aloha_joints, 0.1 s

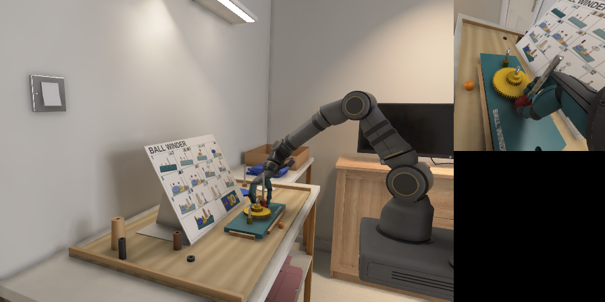R joints 19 29 2 99 50 57 -80, 494 8 57, -23 27 -93, 76 64 0, 28, tips 13 19 104, 20 60 105, 5 60 105. Torso joints 440. Base. Camera 199 972 391, 41 -90 -15, -91 -41 1
[0.326, 0.505, 0.040, 1.732, 0.879, 0.998, -1.404, 0.35, 0.013, 0.019, 0.104, 0.020, 0.060, 0.105, 0.005, 0.060, 0.105, 0.440, 0.000, 0.000, 0.000]

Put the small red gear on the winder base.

[0.326, 0.505, 0.040, 1.732, 0.879, 0.999, -1.404, 0.42, 0.013, 0.016, 0.104, 0.020, 0.063, 0.105, 0.005, 0.063, 0.105, 0.440, 0.000, 0.000, 0.000]
